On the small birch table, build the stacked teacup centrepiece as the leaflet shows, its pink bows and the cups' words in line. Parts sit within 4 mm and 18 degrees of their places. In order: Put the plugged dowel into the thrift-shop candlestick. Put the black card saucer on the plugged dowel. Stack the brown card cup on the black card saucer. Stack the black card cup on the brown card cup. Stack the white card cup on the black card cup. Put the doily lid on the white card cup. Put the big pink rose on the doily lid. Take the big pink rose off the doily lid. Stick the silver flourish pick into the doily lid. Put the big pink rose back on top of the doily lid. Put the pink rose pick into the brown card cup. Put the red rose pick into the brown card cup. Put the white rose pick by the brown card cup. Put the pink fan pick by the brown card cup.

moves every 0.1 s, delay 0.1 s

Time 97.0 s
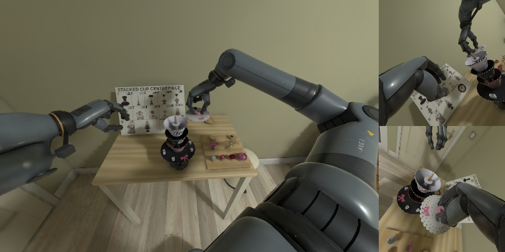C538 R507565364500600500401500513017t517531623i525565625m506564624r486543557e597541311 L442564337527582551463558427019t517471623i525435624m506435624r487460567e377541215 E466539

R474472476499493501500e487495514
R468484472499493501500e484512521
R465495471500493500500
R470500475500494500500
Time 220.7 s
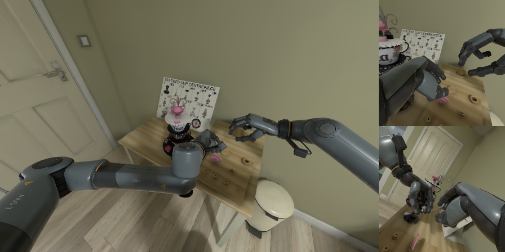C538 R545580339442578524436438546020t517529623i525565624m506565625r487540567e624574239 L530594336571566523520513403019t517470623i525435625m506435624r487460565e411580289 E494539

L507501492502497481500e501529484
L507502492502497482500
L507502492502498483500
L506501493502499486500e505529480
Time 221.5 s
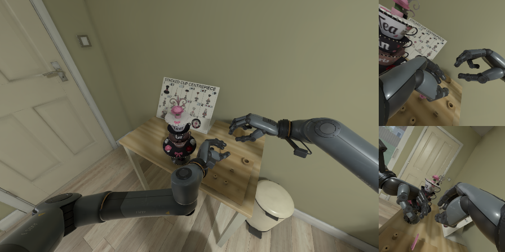C538 R545580339442578524436438546020t517529623i525565624m506565625r487540567e624574239 L535593331589534529528507404020t517471623i525435625m506434625r487460567e413598278 E494539

hold
R500501500500501500500
R502503501498502500500
R504506503496503500500e499502500
R507510505495505500500e498506498
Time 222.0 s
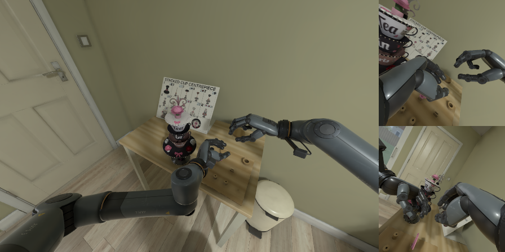C538 R545581340442578523437439549020t517529623i525565624m506565625r487540567e624574239 L535593331589534529528507404020t517471623i525435625m506434625r487460567e413598278 E494539

R509513506494507500500e498506497
R510517507492509500500e499505495
R512519508490511500500e498506496 L500500500
R514521509489513500500e498507494
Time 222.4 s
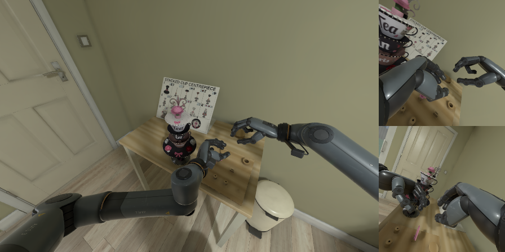C538 R550588343445581521444445562020t517529623i525565624m506565625r487540567e623577237 L535593331589534529528507404020t517471623i525435625m506434625r487460567e413598278 E494539

R516523509489515501500e497508494
R516525509489516501500e497509492
R516525509489517502500e496510493
R516525508489518503500e496510491
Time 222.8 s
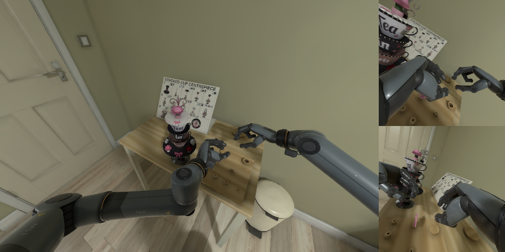C538 R557598347447583519462457582020t517529623i525565624m506565625r487540567e622581235 L535593331589534529528507404020t517471623i525435625m506434625r487460567e413598278 E494539

R516525507490519503500e495511491
R516525506490520504500e494512491
R514524504492520506500e493512490
R511522503494520506500e493512489
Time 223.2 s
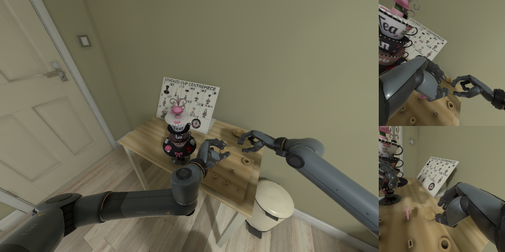C538 R564609350447582521490470595020t517529623i525565624m506565625r487540567e619586231 L535593331589534529528507404020t517471623i525435625m506434625r487460567e413598278 E494539

R508519502495520507500e493512490
R506516500496520508500e492512489
R503514499497519509500e491512489
R500511498499517510500e491511489
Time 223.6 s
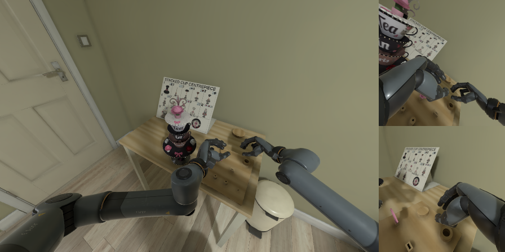C538 R567617351446578531522478595020t517529623i525565624m506565625r487540567e616591226 L535593331589534529528507404020t517471623i525435625m506434625r487460567e413598278 E494539

R497508497501516510500e491511489
R494505495502514510500e491510489
R490503494503513511500e491509489
R487502493504511511500e491509490
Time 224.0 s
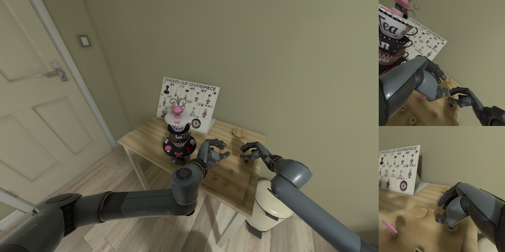C538 R565620350443569545546482587020t517529623i525565624m506565625r487540567e612595221 L535593331589534529528507404020t517471623i525435625m506434625r487460567e413598278 E494539

R485501492504509511500e491508490
R484500491504507512500e492507490
R482499490505506512500e492506491
R482498490504504511500e492506492
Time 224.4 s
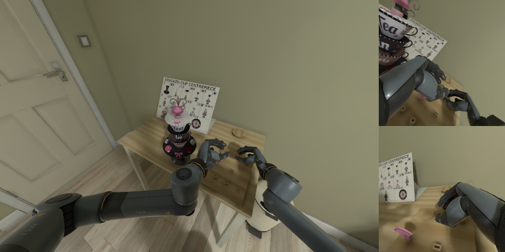C538 R558620346439555556560486579020t517529623i525565624m506565625r487540567e609598217 L535593331589534529528507404020t517471623i525435625m506434625r487460567e413598278 E494539

R482498490504503510500e493505492
R482498490504502509500e494504493
R483499490503501508500e494504494
R485499491502501507500e495503495
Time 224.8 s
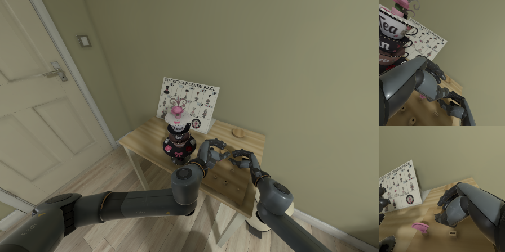C538 R550618342434543562565490575020t517529623i525565624m506565625r487540567e606600214 L535593331589534529528507404020t517471623i525435625m506434625r487460567e413598278 E494539

R487498492502500507500e496502496
R490498494502500505500e497501496
R493499496501500504500e497501497
R495500497e498501498
